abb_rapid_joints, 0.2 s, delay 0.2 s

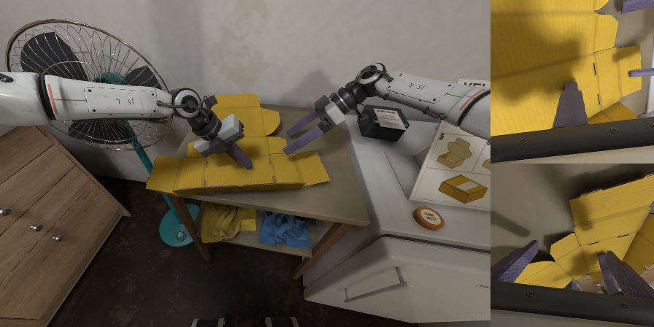R joints 90 35 -102 54 -40 71 -61, 600 -150 899, -1 67 -74, -93 26 25, 128. L joints 99 25 -115 85 -57 42 -135, 526 -15 867, 6 -55 -83, 0 -83 55, 0. Torso joints 316. Base. Head -1 48. Camera 149 -1 1284, 67 -1 -74, -1 -100 0
T_ROB_R: MoveAbsJ [89.9,34.6,-101.6,54.1,-40.5,71.0,-60.9], vmax, fine, tool0;
T_ROB_R: g_MoveTo 128.0;
T_ROB_L: MoveAbsJ [99.4,24.6,-114.7,84.8,-56.8,41.8,-135.3], vmax, fine, tool0;
T_ROB_L: g_MoveTo 0.0;
Set_torso [316.5];
Set_base [0.0,0.0,0.0];
Set_head [-0.7,47.6];

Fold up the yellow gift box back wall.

T_ROB_R: MoveAbsJ [87.7,33.3,-99.9,52.4,-40.0,70.1,-63.2], vmax, fine, tool0;
T_ROB_L: MoveAbsJ [98.8,24.1,-115.0,84.3,-56.8,42.1,-135.6], vmax, fine, tool0;
Set_base [0.1,-0.1,0.0];
